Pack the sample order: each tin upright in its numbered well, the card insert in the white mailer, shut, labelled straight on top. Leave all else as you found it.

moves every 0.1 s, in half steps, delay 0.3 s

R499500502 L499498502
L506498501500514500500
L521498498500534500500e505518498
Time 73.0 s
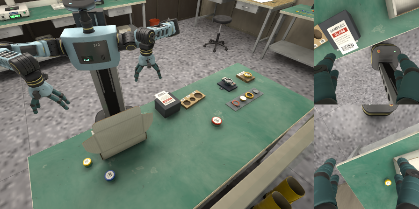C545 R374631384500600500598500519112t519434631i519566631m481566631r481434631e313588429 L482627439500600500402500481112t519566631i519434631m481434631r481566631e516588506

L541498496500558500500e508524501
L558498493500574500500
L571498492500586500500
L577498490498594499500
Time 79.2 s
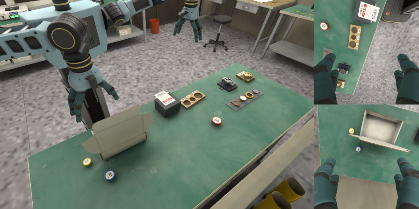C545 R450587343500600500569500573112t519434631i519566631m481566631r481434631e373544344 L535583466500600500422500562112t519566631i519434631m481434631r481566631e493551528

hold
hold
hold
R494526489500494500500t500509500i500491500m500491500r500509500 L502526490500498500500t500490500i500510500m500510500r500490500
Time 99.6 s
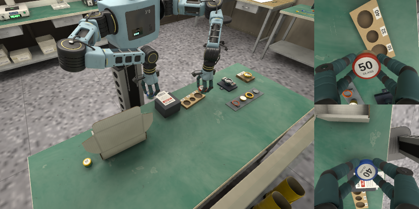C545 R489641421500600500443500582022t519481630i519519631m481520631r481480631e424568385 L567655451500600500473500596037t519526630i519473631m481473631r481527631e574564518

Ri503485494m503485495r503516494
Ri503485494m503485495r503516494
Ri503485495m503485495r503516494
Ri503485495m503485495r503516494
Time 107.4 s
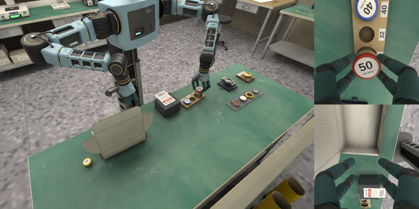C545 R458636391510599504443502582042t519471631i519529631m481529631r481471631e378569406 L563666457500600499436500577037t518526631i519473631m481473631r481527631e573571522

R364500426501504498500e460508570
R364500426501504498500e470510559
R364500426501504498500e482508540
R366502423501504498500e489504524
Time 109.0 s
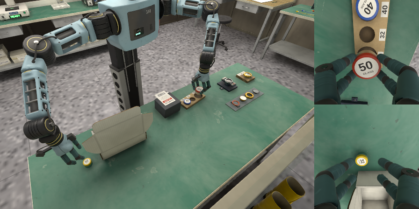C545 R407663339518598509449501586042t519471631i519529631m481529631r481471631e384571400 L563666457500600500436500577037t518526631i519473631m481473631r481527631e573570522

hold
hold
hold
hold
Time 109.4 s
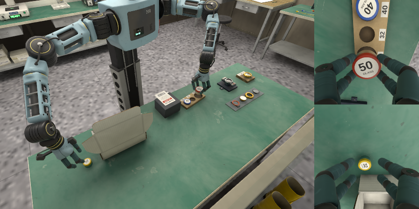C545 R407664338517598508449502586042t519471631i519529631m481529631r481471631e385571399 L563665457500600500436500577037t518526631i519473631m481473631r481527631e573570522

R502496505 L500498504
hold
hold
L501498503
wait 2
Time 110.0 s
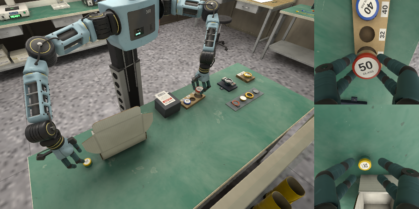C545 R407664338517598507449502586042t519471631i519529631m481529631r481471631e385571399 L563665457500600500436500577037t518526631i519473631m481473631r481527631e573570522

R501500503t500502500i500499500m500499500r500501500 L499502502
R511516505t500503499i500496499m500496499r500504499 L498518504
R521536507t500507498i500490498m500490498r500510498 L500536504
R528552510t500503500i500497500m500497500r500503500 L501544503
R528556510t500499501i500501501m500501501r500499501 L501542503
R524550511e531520483 L499534502
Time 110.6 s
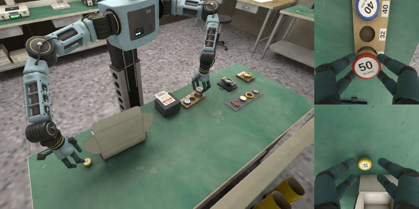C545 R408665338517598507449502586038t519473631i519527631m481528631r481472631e387571398 L563667457500600500436500577037t518526631i519473631m481473631r481527631e573572522

R516540509 L498528504
R508524506
hold
hold
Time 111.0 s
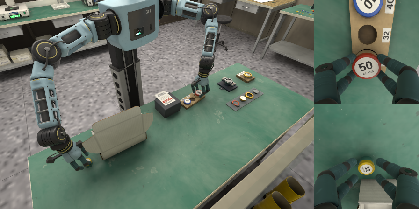C545 R413675339517598508449502586036t519474631i519526631m481526631r481474631e392573395 L563674457500600500436500577037t518526631i519473631m481473631r481527631e572576520

hold
hold
Rt500506500i500495500m500495500r500505500
hold
Rt500506500i500495500m500495500r500506500
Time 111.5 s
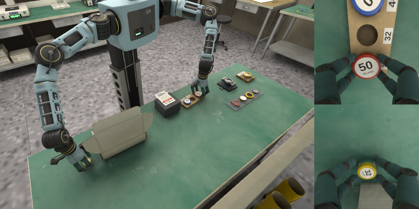C545 R413677340517598507449502586037t519473632i519527631m481527631r481473631e393574394 L563676457500600500436500577037t518526631i519473631m481473631r481527631e572576520

Rt500506500i500494500m500495500r500506500
Rt500506500i500495500m500495500r500506500
Rt500506500i500495500m500495500r500506500
Rt500506500i500495500m500495500r500506500
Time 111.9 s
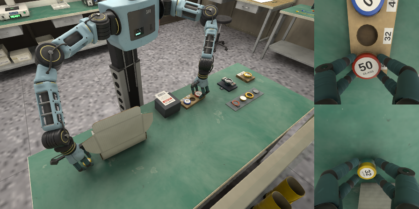C545 R413677340517598507449502586025t519480632i519521631m481522631r481479631e393574394 L563676457500600500436500577037t518526631i519473631m481473631r481527631e572576520

Ri500494500m500499500r500503500
Rt500504498i500495498m500495498r500505498
Rt500507496i500489495m500488495r500511495
Rt499510495i500484493m500482493r500517493
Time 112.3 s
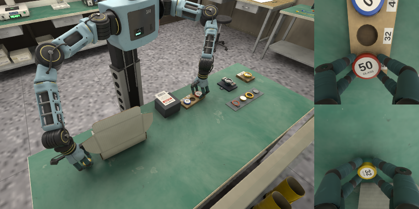C545 R413677340517598507449502586015t519486632i519517632m481518632r481483632e393574394 L563676457500600500436500577037t518526631i519473631m481473631r481527631e572576520

Ri500484493r500517493
Rr500516493
Ri500487495
hold
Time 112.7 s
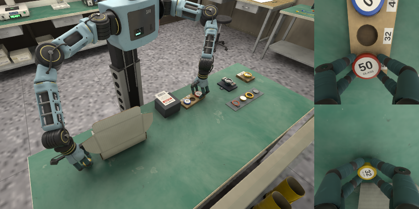C545 R413677340517598507449502586008t519489630i519513630m481517631r481485631e393574394 L563676457500600500436500577037t518526631i519473631m481473631r481527631e572576520

hold
R489474500 L499500502t500495499i500508498m500509498r500492498
R477448498 Lt500501500i500501500m500501500r500501500
R468426499 Lt500502500i500498500m500498500r500502500
R464414508 L498494504t500504500i500496500m500495500r500504500
R465404528500498500500 L500472504t500510500i500489500m500489500r500510500
R469394550 L502446505t500523500i500476500m500476500r500523500e508466512
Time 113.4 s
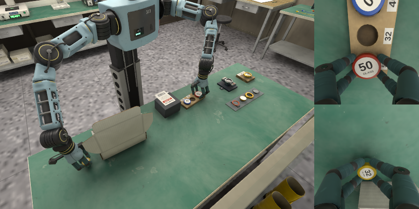C545 R411672339517598507449502586007t519489630i519513630m481517631r481485631e389572397 L563676457500600500436500576039t519528631i519473631m481473631r481529631e572577520

R475388572e417474588 L504424515500496500500t500523500i500476500m500476500r500523500e509470510
R482386584500498500500 L508414532500492500500m500483500r500517500e515448544
R504392594 L513408558500486500500i500492499
R529406598503496499500 L521406581500484500500
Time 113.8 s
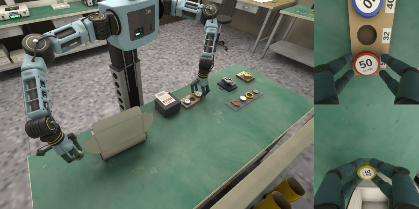C545 R406657343517598507449503586007t519489630i519513630m481516631r481485631e375569409 L563671457500600500436500576069t519543631i519458632m481458632r481542632e573572522

R564428596503496499500 L524404594502482501500i500499500
R590454593503496499500 L524408598502480501500e501456616
R611476584503496499500 L522418589502482501500e494466602
R622490580503496499500 L517434571502484501500e490474585
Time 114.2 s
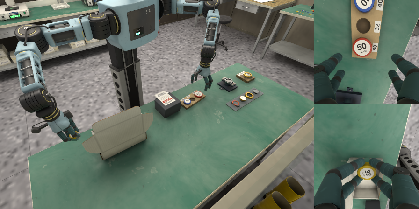C545 R407640358517598507448503585007t519489630i519513630m481516631r481485631e366565423 L565656467500600499430501572092t519554631i519446631m481446632r481554631e576564537

R627498578 L510458546
R628500577501496498500
R628500577501496498500 L502494510502498501500
R628500577
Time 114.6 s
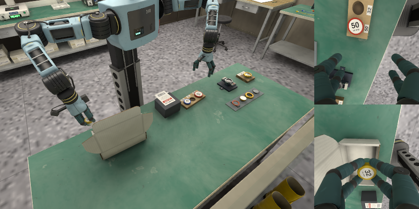C545 R424636372516598507446503584007t519489630i519513630m481516631r481485631e366564423 L569642480500600499423501564093t519554631i519446631m481446632r481554631e574559552

R627500578503496497500 L499500502
R625500578
R625498578501496498500
R625500578501496498500
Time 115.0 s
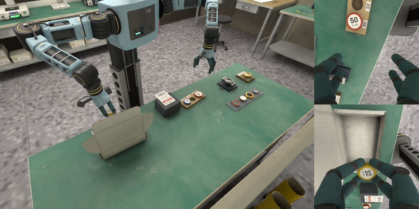C545 R445636384516598508445503583007t519489630i519513630m481516631r481485631e372564414 L569641482500600500423500563093t519554631i519446631m481446632r481554631e574559553

R627502578501496498500
R625506578501496498500
R625512578501496498500e629524422
R623518577501496498500
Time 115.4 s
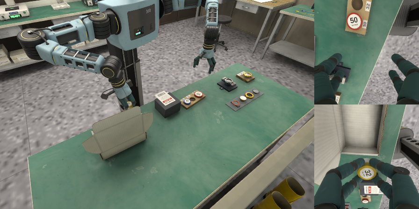C545 R466636396516598508443503582007t519489630i519513630m481516631r481485631e385567400 L569641482500600500423500563093t519554631i519446631m481446632r481554631e574559553

R622526574501496498500
R620532575501496498500
R618538574
R618540574501496498500
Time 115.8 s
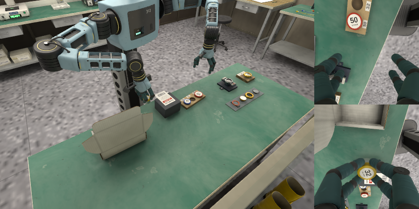C545 R486638408516598509441502581007t519489630i519513630m481516631r481485631e407571388 L569641482500600500423500563093t519554631i519446631m481446632r481554631e574559553

R618542574e649532505
R618544574e645532518
R618544574501498498500e639532531
R617544572e634532544
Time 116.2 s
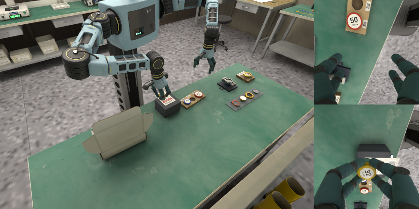C545 R506644420516598509439502580007t519489630i519513630m481516631r481485631e432577385 L569641482500600500423500563093t519554631i519446631m481446632r481554631e574559553

R617544572501496498500
R617544572
R615544571
R610542568499498497500
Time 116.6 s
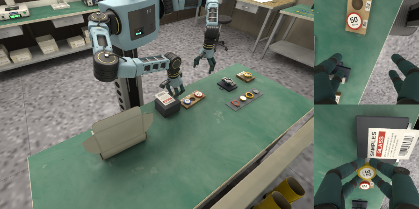C545 R526652432515598510438502579007t519489630i519513630m481516631r481485631e454582392 L569641482500600500423500563093t519554631i519446631m481446632r481554631e574559553

R592534558499498497500
R571526547
R542516528
hold
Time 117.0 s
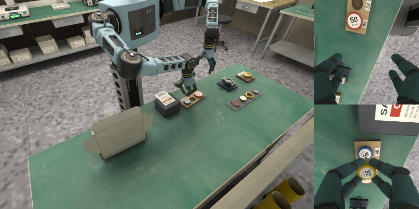C545 R545659443515598510437502578007t519489630i519513630m481516631r481485631e472587405 L570641482500600500423500563093t519554631i519446631m481446632r481554631e574559553

hold
hold
hold
hold
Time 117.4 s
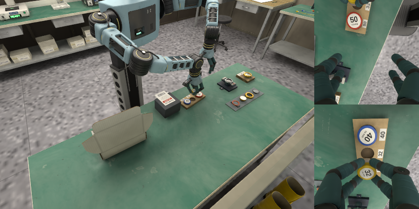C545 R553662448516598510437502577007t519489630i519513630m481516631r481485631e477589410 L570641482500600500423500563093t519554631i519446631m481446632r481554631e574559553

hold
hold
R495500498 L496498498
hold
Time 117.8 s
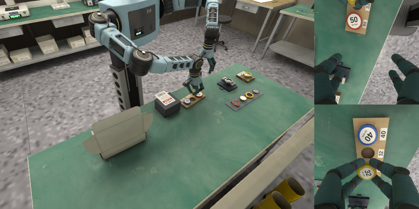C545 R553662448516598510437502577007t519489630i519513630m481516631r481485631e477589410 L570641482500600500423500563093t519554631i519446631m481446632r481554631e574559553

hold
L496498500
hold
hold
hold
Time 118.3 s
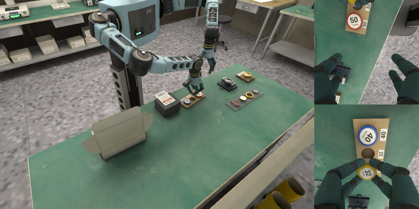C545 R552662448516598510437502577007t519489630i519513630m481516631r481485631e477589410 L569641482500600500423500563093t519554631i519446631m481446632r481554631e574559553

R494516499
R492534499498498504500
R492546499496498505500
R496542500496500505500
R497536501
R497530501
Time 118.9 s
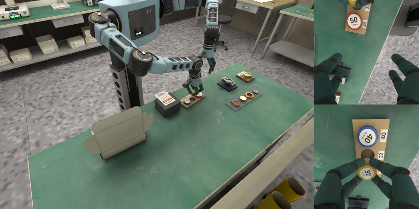C545 R552666448515598510436502577007t519489630i519513630m481516631r481485631e477591412 L569641482500600500423500563093t519554631i519446631m481446632r481554631e574559553

R496528500
R496524500
hold
hold
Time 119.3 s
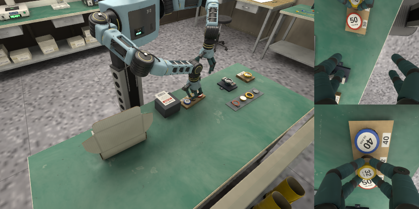C545 R552672448513599508436502577007t519489630i519513630m481516631r481485631e478593414 L569641482500600500423500563093t519554631i519446631m481446632r481554631e574559553

R498500499
hold
hold
hold
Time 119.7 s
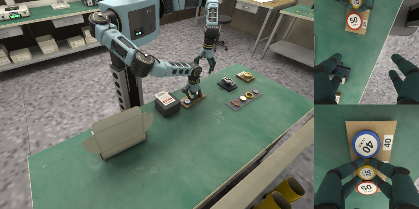C545 R552675448513599508437502577007t519489630i519513630m481516631r481485631e478594415 L569641482500600500423500563093t519554631i519446631m481446632r481554631e574559553

Rt499505498i500490496m500486495r500514494
Rt499499499i500497498m500494497r500506497
Rt499491501i500506501m500502500r500497500
Rt499489501i500509501m500505500r500494500
Rt500490501i500510501m500506500r500494500
Rt500494501m500505501r500495500
Rt500498500i500503500m500502500r500498500
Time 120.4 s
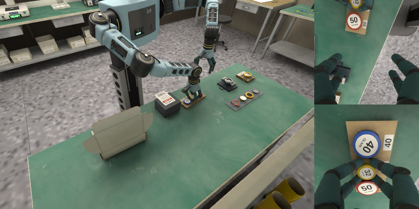C545 R552675448513599508437502577018t518482630i519517630m481518631r481482631e478594415 L569641482500600500423500563093t519554631i519446631m481446632r481554631e574559553

hold
Rt500501500i500499500
hold
R496486500
R496462500
R495438498499500502500
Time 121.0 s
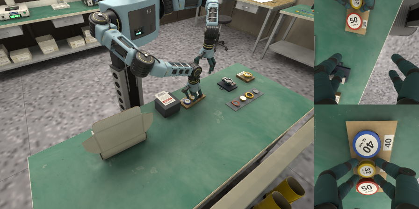C545 R552675448513599508437502577028t518478631i519522631m481522631r481477631e478594415 L569641482500600500423500563093t519554631i519446631m481446632r481554631e574559553

R491422496
R476422485498502505500 L491504490500502500500
R452426470498502505500 L484516473500504500500
R428436450497502507500 L470532449500508500500
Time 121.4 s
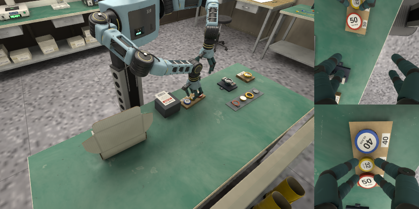C545 R551667447513599508437502577028t518478631i519522631m481522631r481477631e477591412 L569641482500600500423500563093t519554631i519446631m481446632r481554631e574559553

R406448436497502507500 L459546429500512500500
R396456430496502509500 L450554416498514499500e502518392
R390458427496504509500 L448558411498516499500
R388460426495504511500 L448560411498516499500
